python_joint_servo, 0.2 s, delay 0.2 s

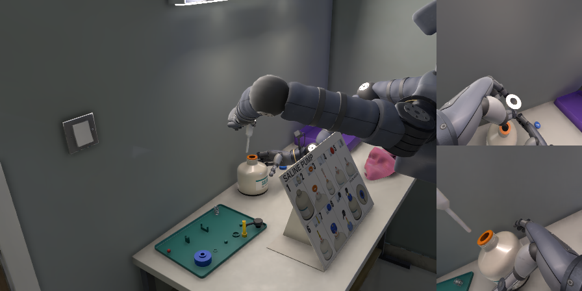R joints 76 15 -122 80 -27 -40 -157, 638 69 86, 31 87 -39, 94 -33 0, 96, tips 15 -30 113, 21 123 113, 4 123 114, -13 124 110, -29 119 91. L joints 116 43 -134 96 135 -1 32, 643 112 287, 8 -76 -65, -100 -2 -9, 8, tips 15 -31 124, 15 -64 125, 7 -45 63, -10 -43 56, -22 -42 50. Torso joints 727. Base. Camera -217 1121 775, 66 -64 -40, -71 -70 -6
right.servo_j([1.324, 0.269, -2.133, 1.388, -0.472, -0.695, -2.743])
right.gripper.move(0.096)
right.move_thumb(0.015, -0.030, 0.113)
right.move_index(0.021, 0.123, 0.113)
right.move_middle(0.004, 0.123, 0.114)
right.move_ring(-0.013, 0.124, 0.110)
right.move_little(-0.029, 0.119, 0.091)
left.servo_j([2.024, 0.750, -2.342, 1.673, 2.351, -0.023, 0.551])
left.gripper.move(0.008)
left.move_thumb(0.015, -0.031, 0.124)
left.move_index(0.015, -0.064, 0.125)
left.move_middle(0.007, -0.045, 0.063)
left.move_ring(-0.010, -0.043, 0.056)
left.move_little(-0.022, -0.042, 0.050)
torso.move(0.727)
base.move(0.000, 0.000, 0.000)

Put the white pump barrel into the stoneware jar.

right.servo_j([1.324, 0.270, -2.133, 1.389, -0.473, -0.695, -2.743])
right.move_middle(0.004, 0.124, 0.114)
right.move_ring(-0.013, 0.125, 0.110)
right.move_little(-0.029, 0.120, 0.089)
left.servo_j([2.051, 0.681, -2.441, 1.700, 2.459, 0.101, 0.661])
left.gripper.move(0.000)
left.move_thumb(0.017, -0.045, 0.120)
left.move_index(0.017, -0.050, 0.121)
left.move_little(-0.021, -0.041, 0.051)
